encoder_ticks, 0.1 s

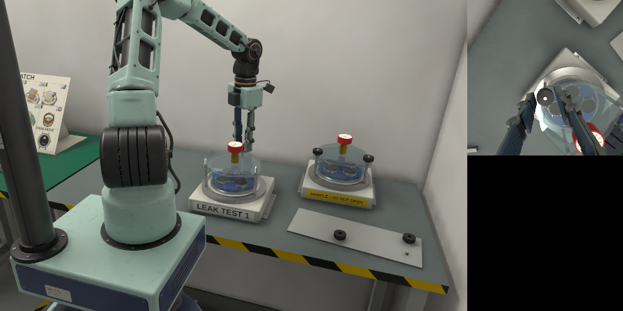R joints -28 39 -50 97 34 60 3, 535 -63 1007, 0 0 -100, -58 -81 0, 36. Torso joints 394. Base. Camera -475 -323 1437, 87 25 -41, 29 -96 3
1724,2493,1478,3149,2430,2735,2082,36,394,0,0,2048

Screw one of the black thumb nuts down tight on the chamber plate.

1771,2462,1553,3150,2372,2712,1816,36,394,0,0,2048
